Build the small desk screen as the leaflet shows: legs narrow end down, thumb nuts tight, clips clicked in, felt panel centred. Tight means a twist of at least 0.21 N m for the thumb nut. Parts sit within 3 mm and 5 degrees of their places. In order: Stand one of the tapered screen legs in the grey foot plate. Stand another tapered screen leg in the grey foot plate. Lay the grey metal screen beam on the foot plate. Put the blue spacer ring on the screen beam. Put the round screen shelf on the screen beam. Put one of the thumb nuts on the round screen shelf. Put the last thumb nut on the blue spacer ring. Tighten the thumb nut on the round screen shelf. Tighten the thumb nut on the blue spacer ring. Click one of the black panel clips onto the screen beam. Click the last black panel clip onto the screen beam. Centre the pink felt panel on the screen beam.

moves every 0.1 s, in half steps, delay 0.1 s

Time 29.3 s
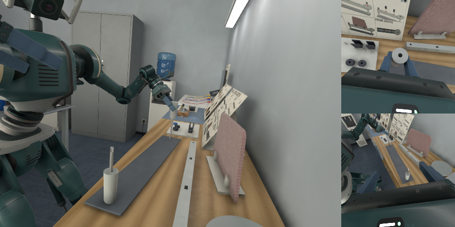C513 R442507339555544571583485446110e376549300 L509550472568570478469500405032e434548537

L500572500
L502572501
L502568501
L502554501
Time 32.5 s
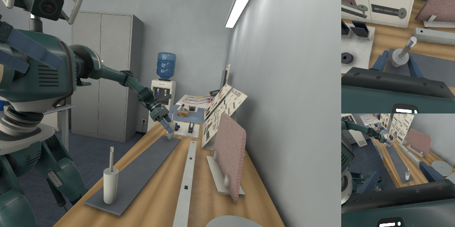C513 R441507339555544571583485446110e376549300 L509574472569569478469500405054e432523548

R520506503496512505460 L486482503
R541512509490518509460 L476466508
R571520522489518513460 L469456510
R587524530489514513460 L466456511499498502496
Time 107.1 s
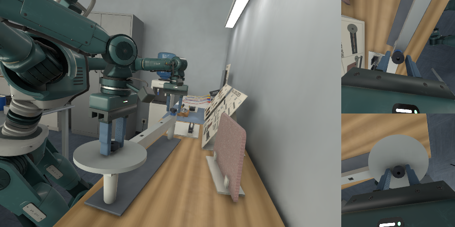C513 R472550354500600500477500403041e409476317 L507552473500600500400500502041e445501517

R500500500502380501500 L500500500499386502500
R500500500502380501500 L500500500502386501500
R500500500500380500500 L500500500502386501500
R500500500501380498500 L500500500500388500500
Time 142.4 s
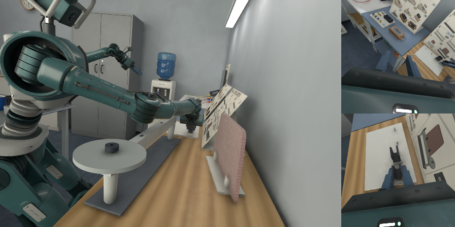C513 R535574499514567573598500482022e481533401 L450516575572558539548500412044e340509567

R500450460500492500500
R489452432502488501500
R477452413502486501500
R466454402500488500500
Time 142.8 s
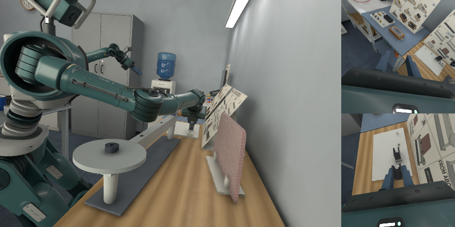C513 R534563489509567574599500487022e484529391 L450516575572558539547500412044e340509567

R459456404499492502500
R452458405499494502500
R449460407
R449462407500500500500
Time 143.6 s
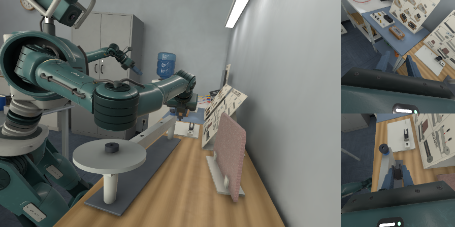C513 R514546449508567574599499490022e474523347 L450516575572558539547500412044e340509567

R446472405501508503500
R446476405502510501500
R446478405500510500500
R446482403499510502500
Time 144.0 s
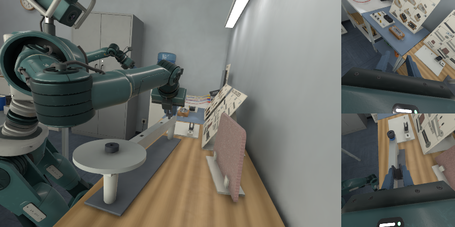C513 R501540426514567573598499482022e453515324 L450516575572557539547500412044e340509567

R446486403499512502500
R448488404502512501500
R451494407502510501500e374450460
R464502429499508502500
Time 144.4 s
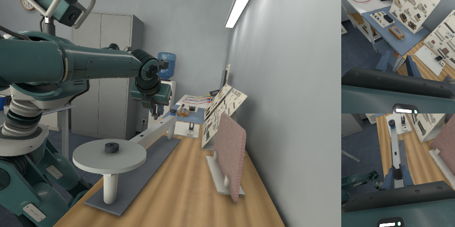C513 R491537408519567572597499475022e434506314 L450516575572557539547500412044e340509567

R477508453499506502500 L500500500
R489518477
R496522492
R501520498
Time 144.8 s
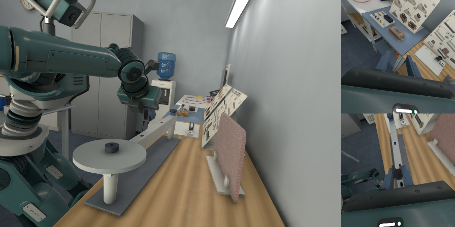C513 R486540400521567571596500471022e419501311 L449516575572558539548500412044e340509567

R501512498
R500504500
hold
hold
hold
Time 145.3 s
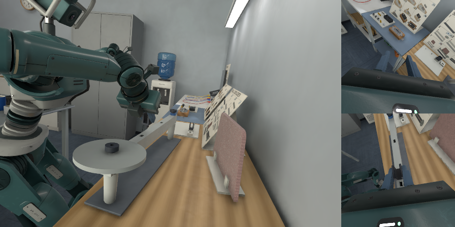C513 R487542400521567571596500471022e419501311 L449516575572558539548500412044e340509567

R495508490500502500500
R489516479
R486518474500502500500
R489516477500502500500
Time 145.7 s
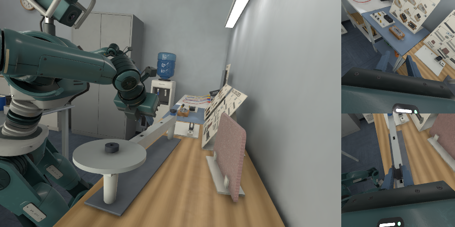C513 R485544397522567571596500471022e416500311 L449516575572558539548500412044e340509567

R495514485500502500500
R498512495
R500508500
R499508502
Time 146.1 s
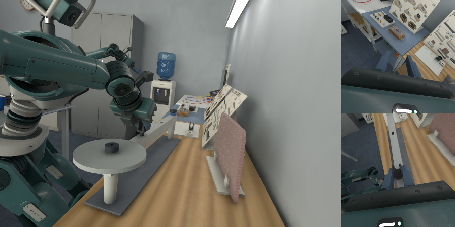C513 R484547394523567571595500469022e413499310 L449516575572558539548500412044e340509567

R499508502
R498510499
R500512500
R499512502
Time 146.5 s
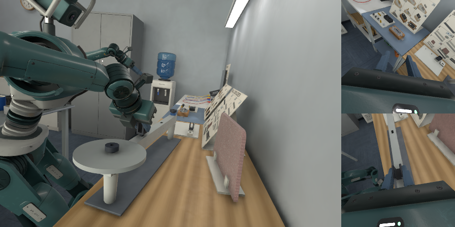C513 R484549394523567571595500469022e413499310 L449516575572558539548500412044e340509567

R499506502
hold
hold
R499506502
R499512502
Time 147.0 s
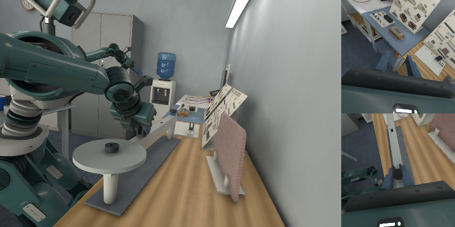C513 R484550394523567571595500469022e413499310 L450516575572558539548500412044e340509567

R500514500
R500520500
R500526500
R499528502
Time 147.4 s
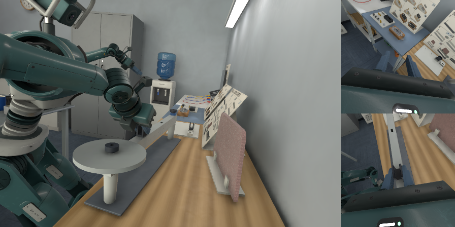C513 R484550394523567571595499469022e413499310 L449516575572557539548500412044e340509567

R499530502
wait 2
R499518502
R499506502
R499500502
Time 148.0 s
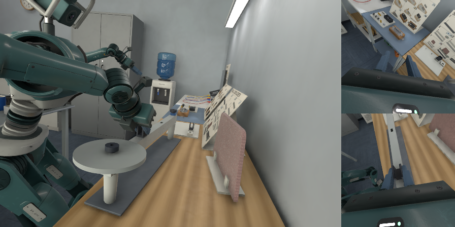C513 R484550394523567571595499469022e413499310 L449516575572558539548500412044e340509567

R499494502
hold
hold
hold
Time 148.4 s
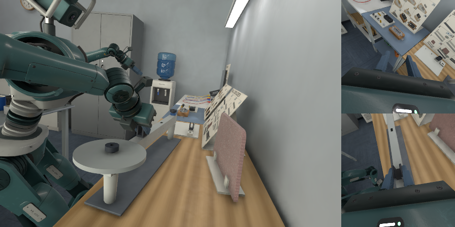C513 R484550394523567570595499469022e413499310 L450516575572558539548500412044e340509567

hold
R499494502502500501515
hold
R499498497499500502500
R501502498
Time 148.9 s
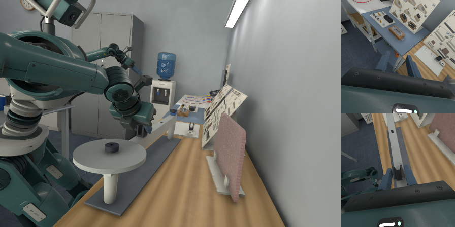C513 R484549395523566571595499469037e413499310 L449516575572557539548500412044e340509567

R500492496 L510506491500504500500
R496474488 L527516478500512500500
R498460482500504500500 L550528463500520500500
R503456480500510500500 L568538449500524500500
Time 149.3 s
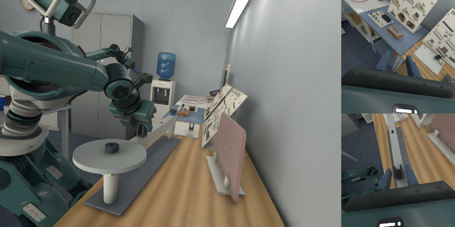C513 R484547393523567571595500469037e412498310 L452517573573558536544500410044e341509567

R521458482503526499500e476496502 L580542440500524500500
R546458485505546498500 L581542436500524500500
R564460483505560498500 L581542436501522498500
R572458478503564497500 L579544436501520498500
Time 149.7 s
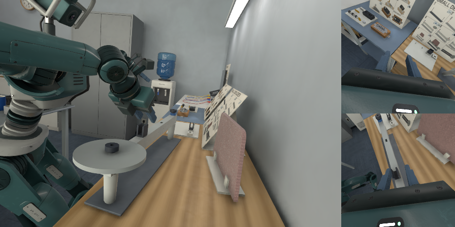C513 R490536389540565564585500447037e407494311 L470527559579558521526500403044e358508572

R576456473504564495500 L579544436500520500500
R579452470504564495500 L579542436500520500500
R582450464505562493500e542480507 L579542437500518500500e584498497
R586446459505560491500e556512499 L579544436500518500500e586498493
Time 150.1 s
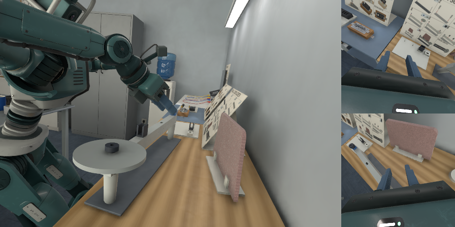C513 R504528384564563544557499418037e410487313 L484535547581558511513500401044e372510573

R574450457505550493500e556528497 L579544436501518498500e586506487
R550464468504538495500e545524500 L577548437498516499500
R529478479501526496500 L574548438498516499500
R517490489499514497500 L574548440500516500500
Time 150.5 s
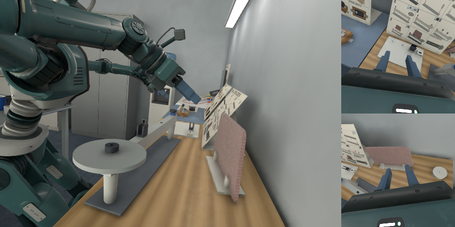C513 R518518376579558521525500403037e421490313 L501545533582557500501500400044e390511570

R508496495 L574550438500514500500
R503500499500502500500 L574550440500514500500
L566548448501514498500e568518461
L554540458501514498500
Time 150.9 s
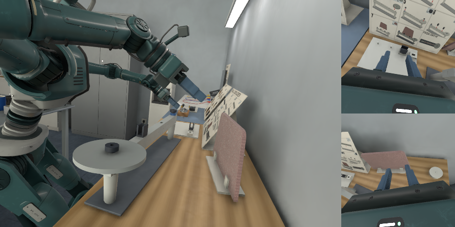C513 R521517375580557515519500402037e424492313 L517556520581558491489500401044e407516563

L540532472500510500500
L528530487500504500500
L520522497
L511514500
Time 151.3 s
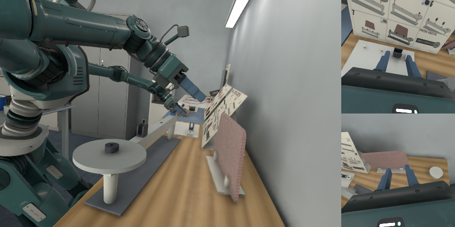C513 R520517375580557515518500402037e424492313 L526564513580558486482500402044e416519557

L506506500
hold
hold
hold
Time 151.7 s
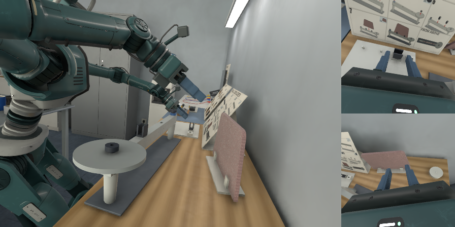C513 R520517375580557515519500402037e424492313 L528566513581557486482500402044e418520556

L507514498
L517530494
L523540489500502500500
L525540490
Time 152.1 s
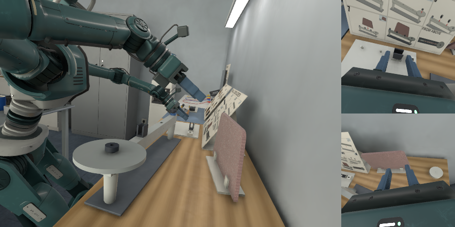C513 R520517375580557515519500402037e424492313 L529569513581557486482500402044e419522554

L525534495
L528526493
L525518495
L521516495
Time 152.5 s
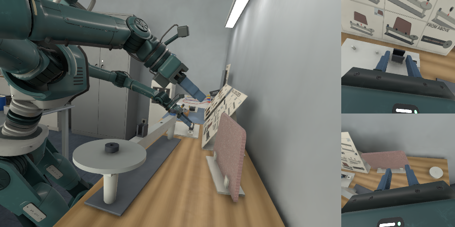C513 R520517375580557515519500402037e424492313 L535576511581557485482500402044e424526549

L513510499
L507506498
hold
hold
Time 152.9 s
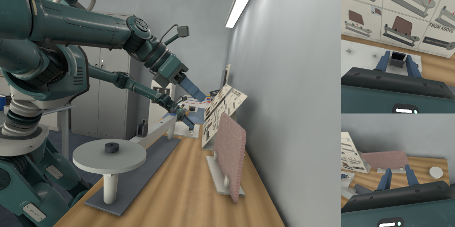C513 R520517375580557515519500402037e424492313 L538578510581557485482500402044e426527546

L502500501500500500460
L500500500500500500460e504490500
L500500500500500500460e502492501
hold
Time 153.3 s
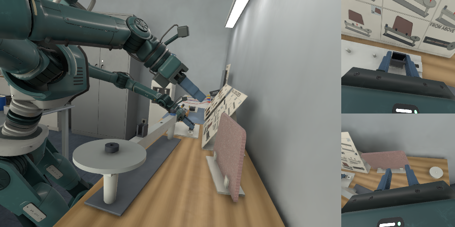C513 R520517375580557515519500402037e424492313 L538578510581557485482500402032e427526546

hold
hold
L500478500
L499458497
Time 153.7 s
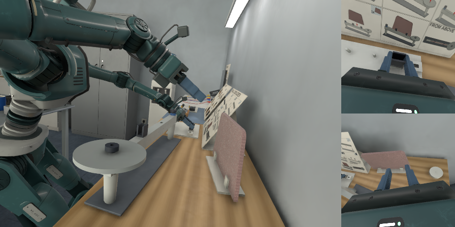C513 R520517375580557515519500402037e424492313 L538578510581557485482500402031e427526546

L490448488500502500500
L480450473500504500500
L472440455500506500500
L468430443500508500500e496464511
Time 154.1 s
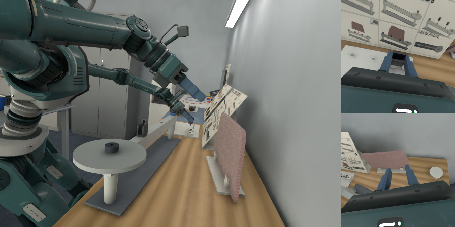C513 R520517375580557515519500402037e424492313 L535567506580557484480500402031e425522549

L467426434500510500500e500460506
L470426427500510500500e504460500
L475428423499508502500
L477430419499508502500
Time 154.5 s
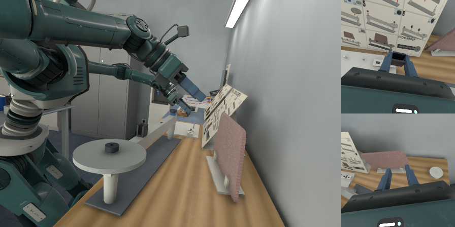C513 R520517375580557515519500402037e424492313 L529552492579557479474500404031e425514550

L478438415500508500500
L480444411500506500500
L480452405500504500500
L476464404e531474458
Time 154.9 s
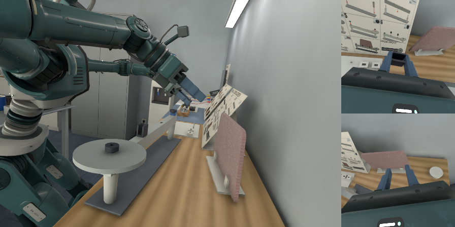C513 R520517375580557515519500402037e424492313 L524539474578557475469500405031e430508545

L469474401
L461486404
L454496406
L450506411500498500500
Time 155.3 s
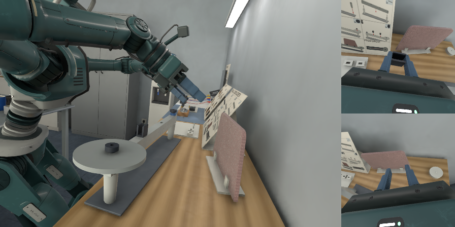C513 R520517375580557515519500402037e424492313 L517534454578557475469500405031e437504535

L444514415
L445516424500498500500
L457518448e515504465
L473520469e509500476
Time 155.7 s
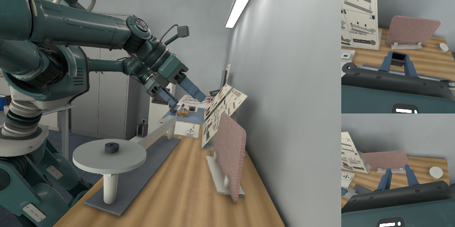C513 R520517375580557515519500402037e424492313 L506536437578557476470500405031e442505524

R500500500 L486522486e504504489
L497522497e501512496
Re498496499 L500516500
L500510500
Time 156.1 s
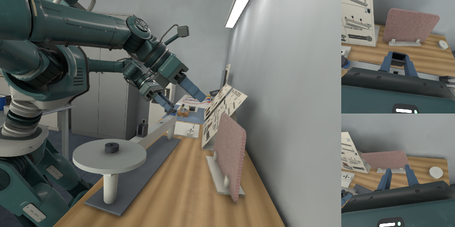C513 R520517375580557515519500402037e424492313 L503541434578557476470500405031e444506521

hold
L500504500
hold
hold
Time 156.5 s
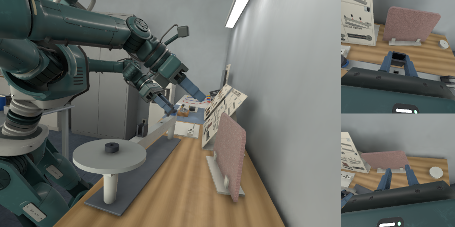C513 R520517375580557515519500402037e424492313 L503542434578557476470500405031e444507521

L489510500
L477520500
L472524500
L477520500
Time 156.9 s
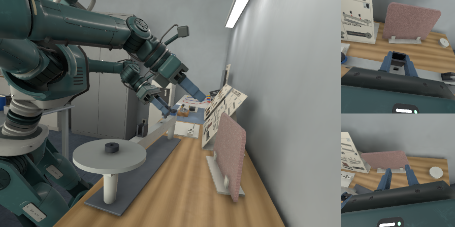C513 R520517375580557515519500402037e424492313 L500544434578557475470500405031e443508522

L487516500
L496512500
L500508500
L501508498
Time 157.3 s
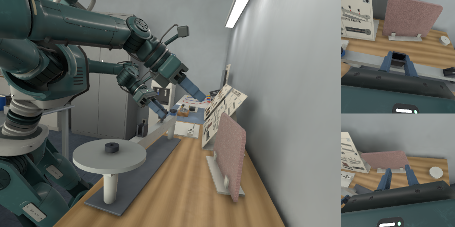C513 R520517375580557515519500402037e424492313 L498547434578557475470500405031e443510522

L501508498
L500510500
L500510500
L500510500
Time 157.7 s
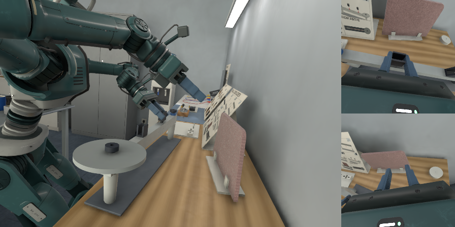C513 R520517375580557515519500402037e424492313 L498550434578557476470500405031e443512522

hold
hold
hold
L500506500
L500512500
